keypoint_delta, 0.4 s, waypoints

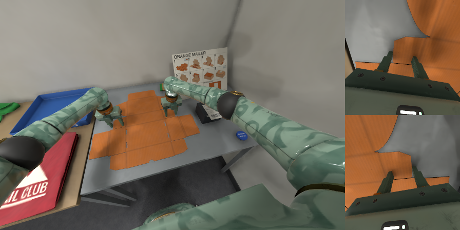R -9 534 475, -4 100 -1, 94 4 34, 52. L -319 534 391, 4 100 3, 98 -4 18, 52. Base. Head -16 49. Camera 548, 0 76 65, 100 0 0

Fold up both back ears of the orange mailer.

R525505454502499499494499496 L533505455499499499508500501 B500500500
